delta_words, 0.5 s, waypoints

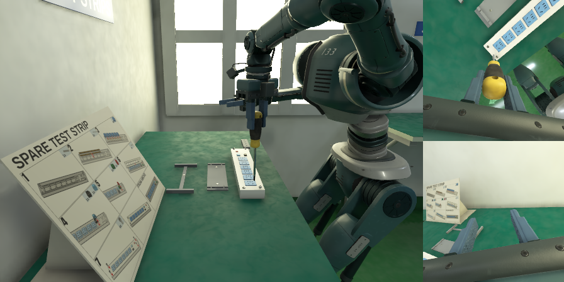R 60 198 1182, -90 6 -44, -44 2 90, 58. L 122 179 734, 1 100 0, 81 0 58, 32. Base. Camera 402, 0 30 96, 100 0 0

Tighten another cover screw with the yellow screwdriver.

R right 0 L right 10 ccw 62 close 32 B500500500
